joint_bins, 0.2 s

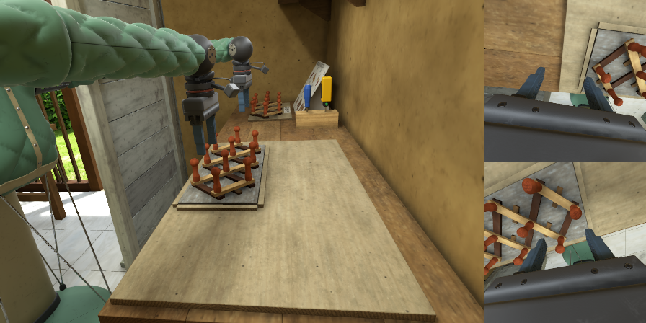R joints 98 24 -97 105 -84 85 -100, 707 64 163, 0 0 -100, 0 -100 0, 70. L joints 96 75 -94 108 92 -91 33, 697 515 162, 0 0 -100, 0 -100 0, 70. Torso joints 601. Camera 969 -578 387, -24 89 -37, 97 24 -7

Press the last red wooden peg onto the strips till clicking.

130 141 125 127 129 127 114 161 128 128 128 128 128 128 128 163 128
